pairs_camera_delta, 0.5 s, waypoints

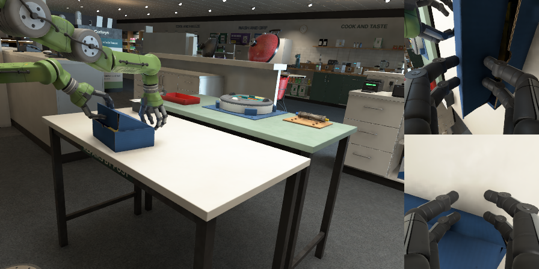R -209 -44 1225, 0 90 44, 84 24 -48, 36, tips 18 -26 147, 18 26 147, -18 26 147, -18 -26 147. L -390 -96 1147, 56 49 67, -53 83 -16, 34, tips 18 25 146, 18 -25 146, -18 -25 147, -18 25 147. Base. Camera 389, 7 -96 -28

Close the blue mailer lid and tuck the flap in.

R: position x=-1 y=+1 z=+0 rotation rx=-0.1 ry=-0.1 rz=-0.1 thumb thumb_x=+0 thumb_y=+0 thumb_z=+0 index index_x=+0 index_y=+0 index_z=+0 middle middle_x=+0 middle_y=+0 middle_z=+0 ring ring_x=+0 ring_y=-2 ring_z=+0 | L: position x=-10 y=+17 z=-2 rotation rx=-4.6 ry=-1.7 rz=+5.1 grip=+7 thumb thumb_x=+0 thumb_y=+4 thumb_z=+1 index index_x=+0 index_y=-3 index_z=+0 middle middle_x=+0 middle_y=-3 middle_z=-1 ring ring_x=+0 ring_y=+1 ring_z=+0 | base forward=+0 left=+0 turn_left=+0.0
